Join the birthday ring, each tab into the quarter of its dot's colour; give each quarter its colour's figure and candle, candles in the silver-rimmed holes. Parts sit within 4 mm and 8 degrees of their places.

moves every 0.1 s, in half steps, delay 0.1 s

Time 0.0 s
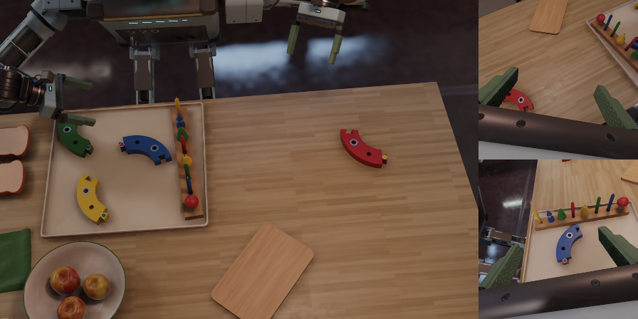C558 R398812480582556515520498402110e313830516 L537797506476567430417523551110e576820587

hold
B498500496
B492501485
B485502470
B477503455
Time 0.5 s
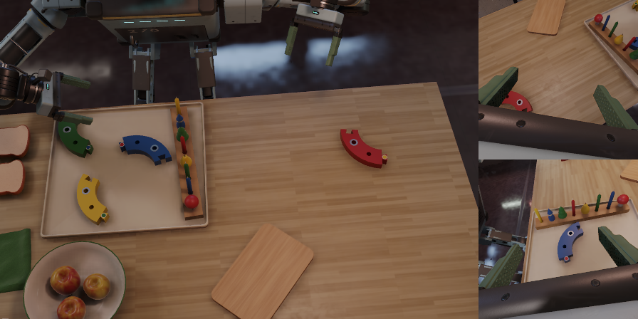C558 R395812483582555513517498401110e311830519 L534797505473567430419523553110e576820585

B471503444
B466504435
B464505429
B463506428
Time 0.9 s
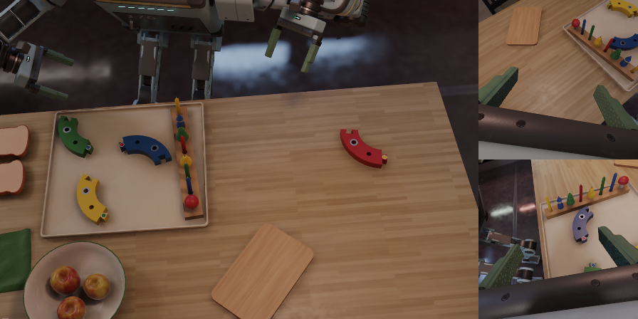C558 R377812505583555498499498400110e302830551 L519797501462567436429523567110e574820574

B464505430
B467505435
B472504443
B477503454
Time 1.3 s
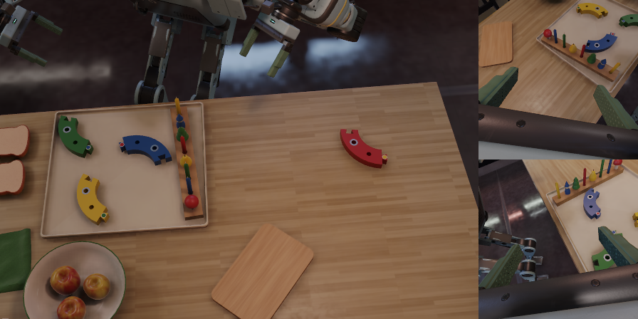C558 R362811533581555481479498402110e298830595 L500796501450567445444523580110e569820560

B484502467
B491501482
hold
hold
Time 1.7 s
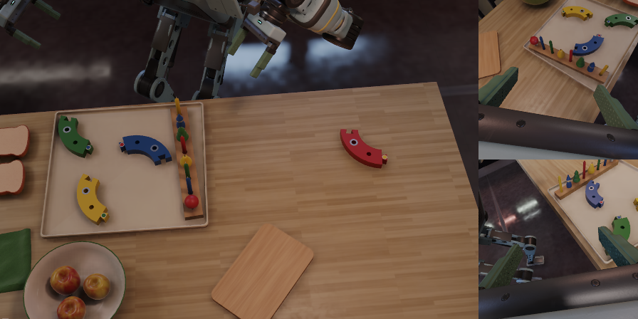C558 R358811545579555474470498404110e300830616 L493796502445567450451523584110e565820554

hold
hold
hold
hold
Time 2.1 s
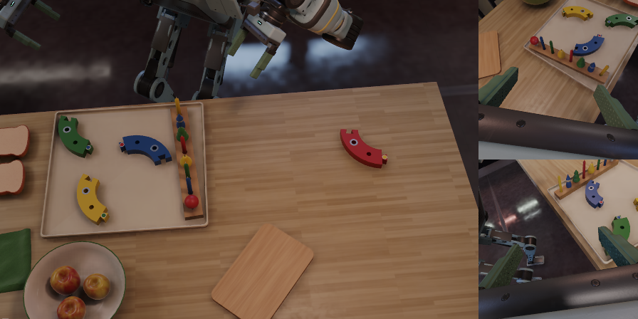C558 R358812544579555475471498404110e300830616 L493797501445567449451523584110e565820554

hold
L499498498501502502500
L497498499501502506500
L496498497502502508500e495512496
L495496496502504508500
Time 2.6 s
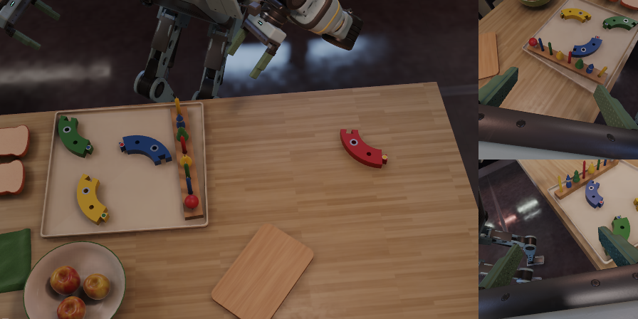C558 R358812545579555475471498404110e300830616 L492796501443565450451521585110e565821554

L494494494501506511500e491514491
L493492495502506512500e490520490
L493492495502506515500e487520489
L492490493503508517500e490522490
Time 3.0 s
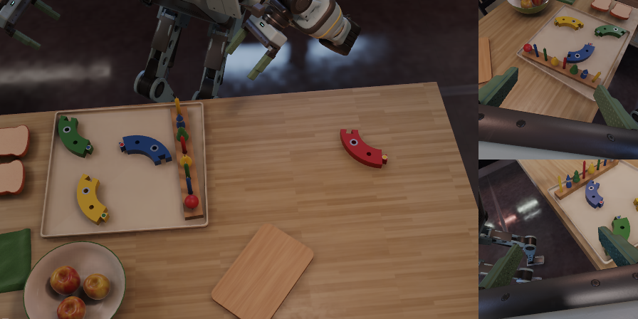C558 R358812545579555475471498404110e300829616 L491795500436561454453516587110e563824552

L488488491503510519500e488522486
L485486490504512520500e484522484
L483484491503512521500e480526481
L481482490502514524500e475526475
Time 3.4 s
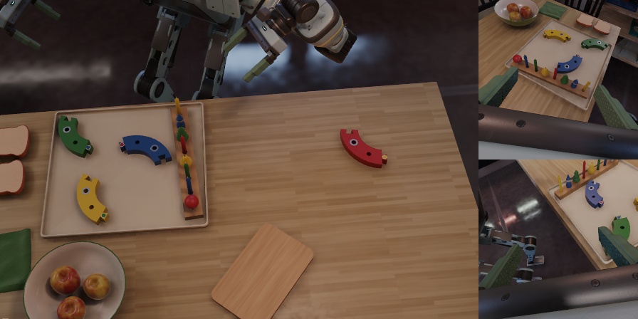C558 R358811545579555475471498404110e300830616 L489792498424552461458507591110e561828549

L478478489502516524500e477526474
L475474489502516524500e475522471
L474472489501518527500e468524467
L471468489501520527500e464522463
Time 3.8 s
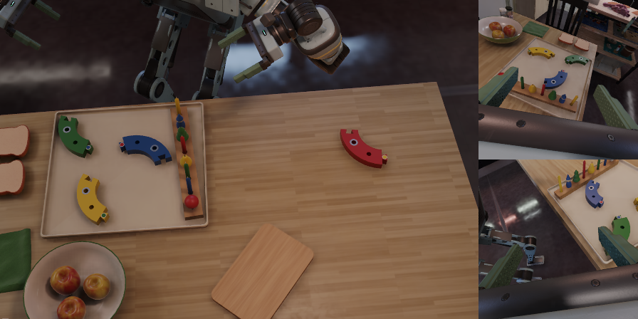C558 R358812545579556475471498404110e300830616 L484787496412538471469499595110e555833543

L468466488501520527500e459518459
L463466484504520528500e458514457
L460470477507520526500e453514453
L456476465513516523500e444512449
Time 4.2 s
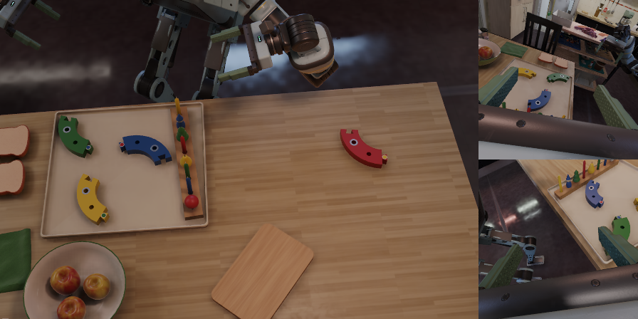C558 R358812545579556475471498404110e300830616 L477780493403520486484492598110e547837535

L445488450522514520500e436510446
L432506435532510512500e430508447
L418528422541504505500e424506449
L403550416547500494500e418504452
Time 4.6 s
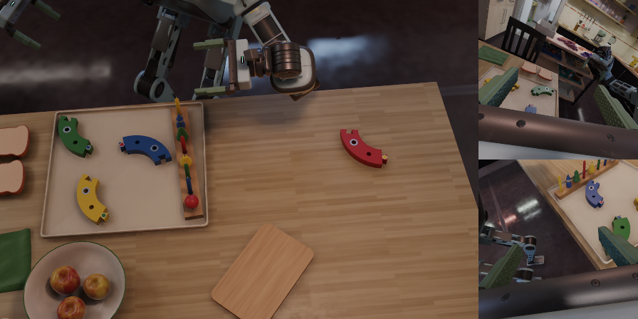C558 R358812545579556475471498404110e300830616 L464779481400510498496472596110e534839523

L388570418551496485500e416500455
L376584425554494477500e413496459
L368594436553490468500e410490461
L368598452550488463500e410484465
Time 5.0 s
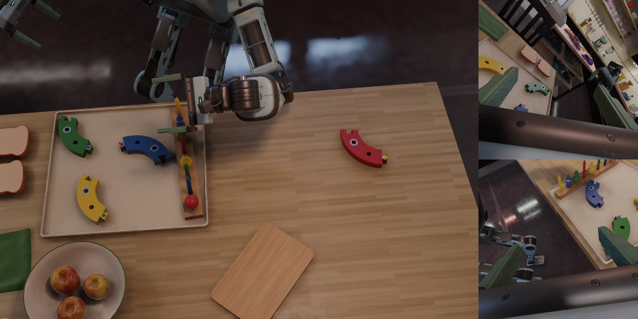C558 R358812545579556475471498404110e300829616 L439794464402522502488439578110e515839513

L369598465545488457500e410478470
L376596478538486454500e413472475
L386592488532484450500e416468480
L399586494525480450500e419466486
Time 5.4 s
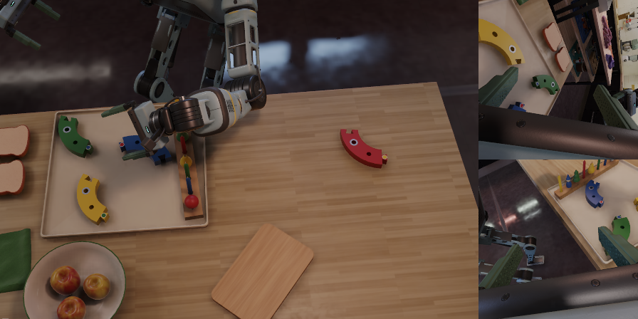C558 R358812545579556475471498404110e300830616 L411815457414550506460425554110e495834507

L412578498516478450500
L425570501510476451500
L440558499503476452500
L454548496498474455500
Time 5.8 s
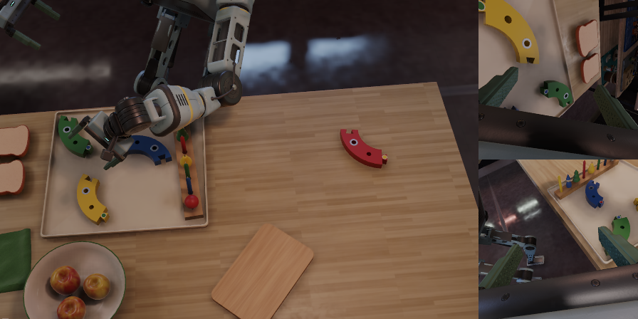C558 R358812545579556475471498404110e300830616 L393831457436577501429440537110e478826504

L466538492493474458500
L474528489488474461500
L482516487485474465500
L490506485483474469500
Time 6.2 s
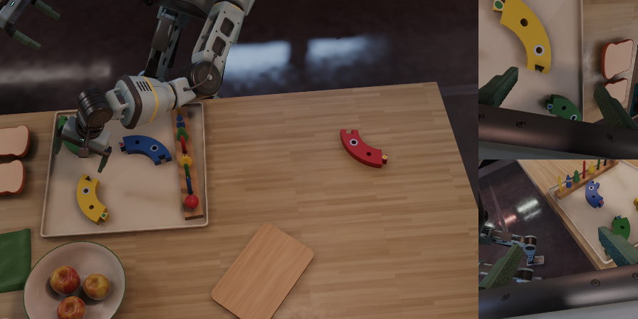C558 R358812545579556475471498404110e300830616 L386838455464592487408467523110e464817505

L496498484483476473500
L497494483482480476500e466466512
L498490485480482481500e473470508
L501486486482484485500
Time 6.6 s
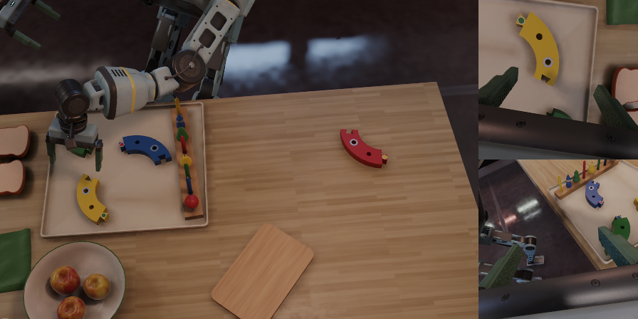C558 R358812545579556475471498404110e300830616 L384838451486594470401488510110e455810507

L502486487486486487500
L503488489488488491500
L501490493489492492500
L503494496493494495500
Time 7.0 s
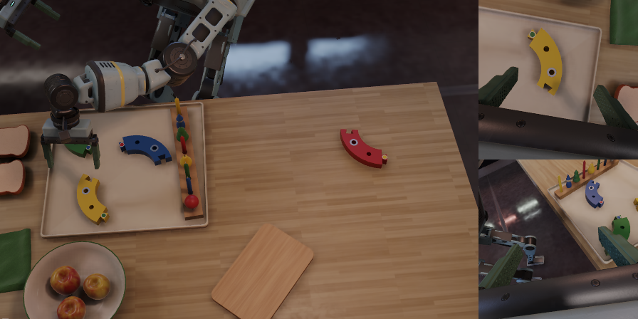C558 R358812545579555475471498404110e300830616 L385835449498591460400497500110e450805509

hold
hold
hold
L500510500
L500524500500502500460
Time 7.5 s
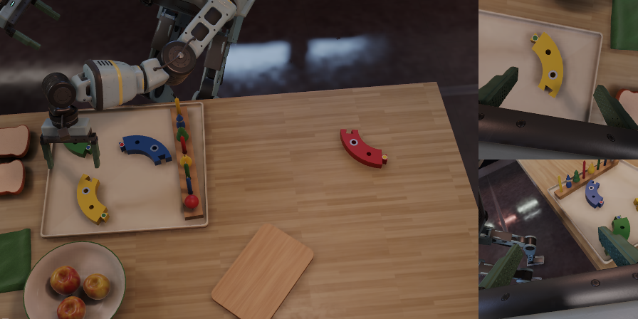C558 R358812545579555475471498404110e300830616 L385835449500591458400499498110e449805510

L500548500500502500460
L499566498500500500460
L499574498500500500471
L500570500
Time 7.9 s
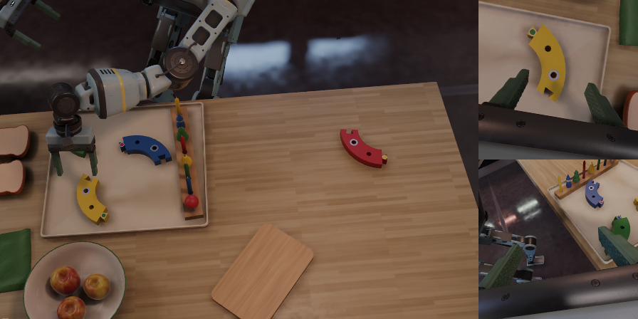C558 R358812545579556475471498404110e300830616 L385846448500591458400499499074e450810510

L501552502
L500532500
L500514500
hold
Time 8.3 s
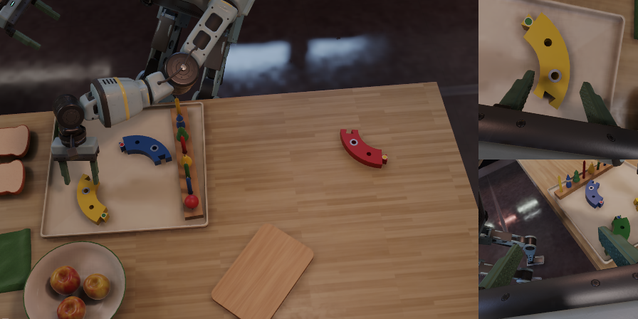C558 R358812545579556475471498404110e300829616 L385856448500591458400499499067e451816510

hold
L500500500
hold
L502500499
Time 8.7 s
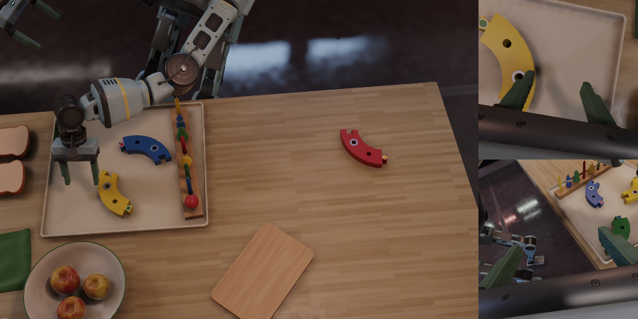C558 R358812545579555475471498404110e300829616 L385856448500591458400499499067e451816510

L513500502500498500500
L529500507500494500500
L551502510500488500500
L567506513500484500500
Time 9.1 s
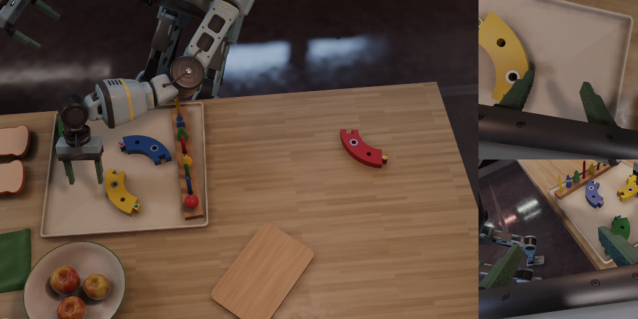C558 R358812545579555475471498404110e300830616 L389856449501590457400499496067e454817509

L559528511503486501500
L539544508503492501500
L518546504
L505536502
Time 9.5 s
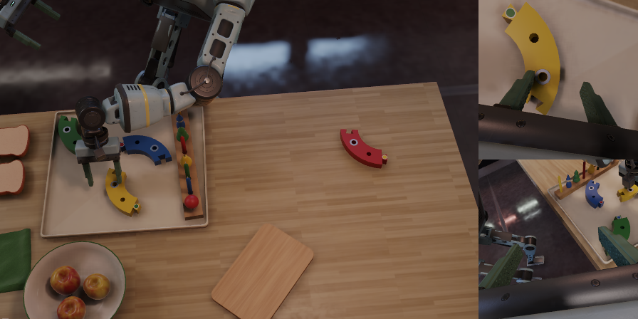C558 R358812545579555475471498404110e300830616 L400862451504591458401498488067e466824506

L503536501
L503536501503498501476
hold
L503534498504500503500
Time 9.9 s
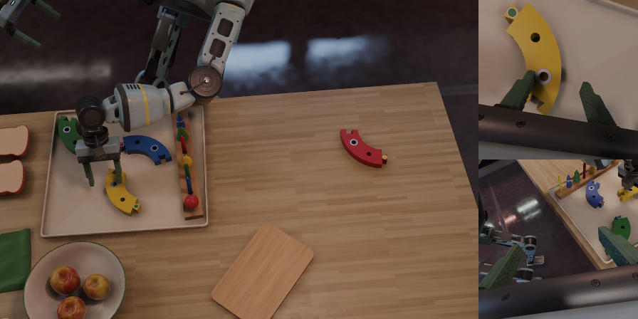C558 R358811545579555475471498404110e300830616 L401862452506590457401501487059e466824506

L492534498
L496532497
L502520499
L503502498
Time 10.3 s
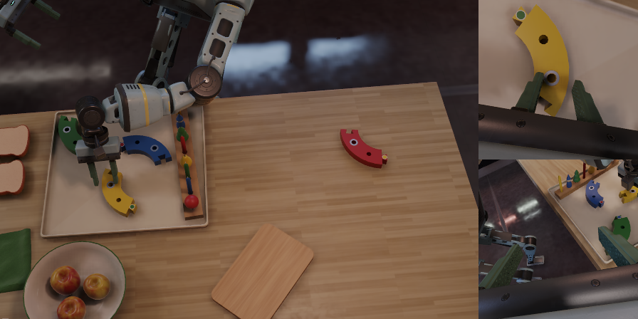C558 R358812545579555475471498404110e300830616 L400862452506590457401500488042e466824506

L512466498504496503500e515478490
L527428499501492502500e526454481
L548410501499486503500e544444476
L573420500501480502500e561448478
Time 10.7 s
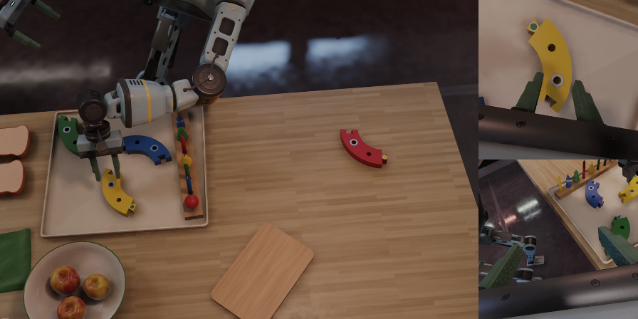C558 R358811545579555475471498404110e300830616 L404852452506590458401499484042e469820504

L594438500502476499500e576452481
L604450502502472499500e584452486
L611466502500470500500e591452491
L615472501500468500500e595448498
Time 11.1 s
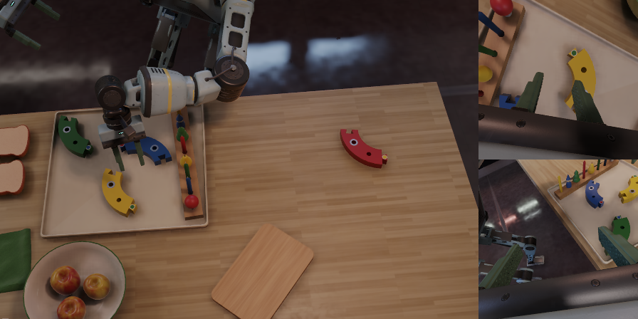C558 R358811545579555475471498404110e300830616 L425839452514591460406499466042e484809500

L617484501502468499500e591448504
L616488502502468499500e592458513
L617494504502468499500e582478516
L618496503500468500500e586480523
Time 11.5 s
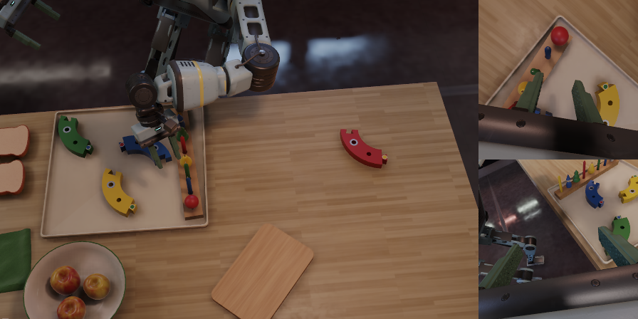C558 R358811545579555475471498404110e300830616 L450836453522591464417499445042e505799501

L617502504500468500500e581484526
L617500504500468500500
L617506504502468499500
L616508502502468499500
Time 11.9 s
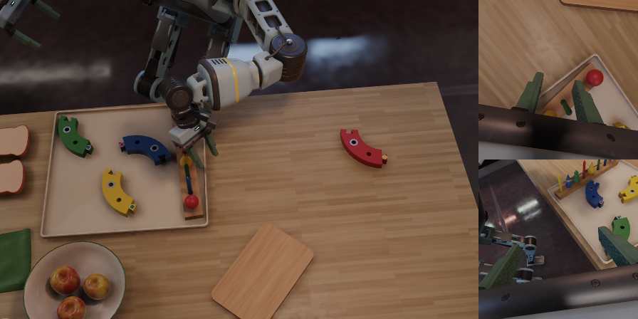C558 R358812545579555475471498404110e300830616 L475836454530591471432499426042e522796506

L614510503502468499500
L615510505500468500500
L615510505500470500500
L614510503500470500500
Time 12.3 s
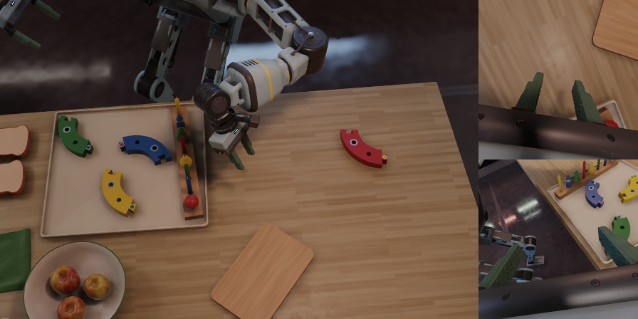C558 R358812545579555475471498404110e300830616 L500838455536591479452499413042e536798514

L614512503500468500500
L612512504499468498500
L612512504499470498500
L612514504500470500500
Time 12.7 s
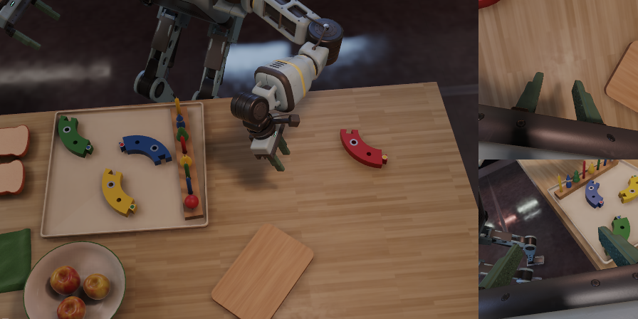C558 R358812545579555475471498404110e300830616 L524840455540591488473499404042e547799522

L615514505500468500500
L613514506500468500500
L612514504500468500500
L611516502499470498500
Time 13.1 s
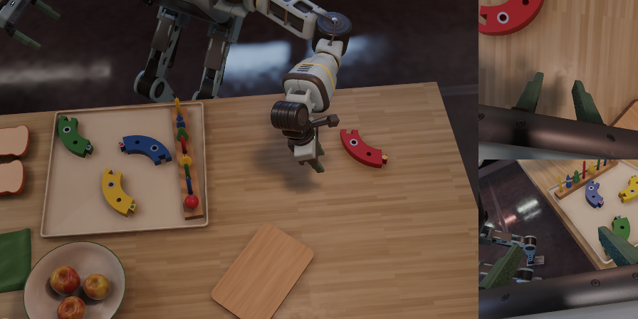C558 R358812545579555475471498404110e300830616 L549844457541591498497499400042e553800528

L610518505499470498500
L610520505500470500500
L609522503500470500500e494496490
L602526503499472498500e485500481
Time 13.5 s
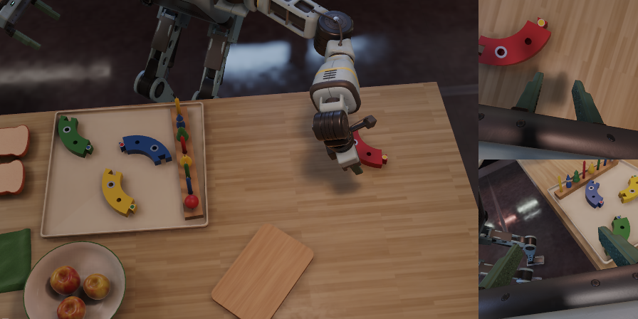C558 R358812545579555475471498404110e300830616 L573848458540591508520500402042e554801530

L583528502499476498500
L561532503500482500500
L530530500
L508526498
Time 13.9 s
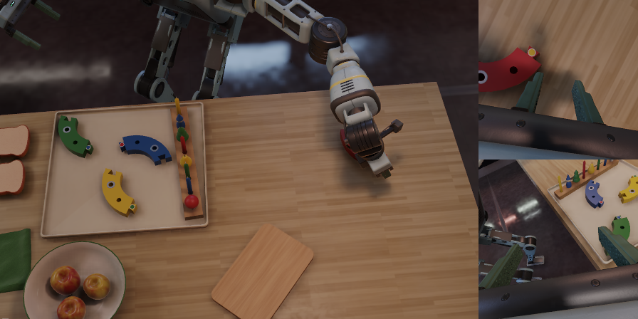C558 R358812545579556475471498404110e300829616 L590854458538591514536500407042e550802525

L500516500
hold
hold
hold
L486498499500502500500
